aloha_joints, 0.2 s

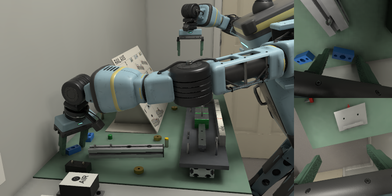R joints 140 79 -93 124 -74 105 -44, 369 -380 1066, 0 0 -100, 100 0 0, 102. L joints 105 36 -83 49 -89 67 156, 705 348 879, 28 -19 -94, 56 83 0, 60. Torso joints 418. Base. Camera 325 1100 1268, 18 -94 -28, -98 -17 -3
[1.835, 0.636, -1.450, 0.859, -1.551, 1.167, 2.731, 0.54, 2.449, 1.380, -1.629, 2.158, -1.296, 1.831, -0.764, 0.93, 0.418, 0.000, 0.000, 0.000]

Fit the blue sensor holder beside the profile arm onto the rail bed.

[1.835, 0.636, -1.450, 0.859, -1.551, 1.167, 2.731, 0.19, 2.449, 1.381, -1.629, 2.158, -1.296, 1.831, -0.764, 0.93, 0.418, 0.000, 0.000, 0.000]
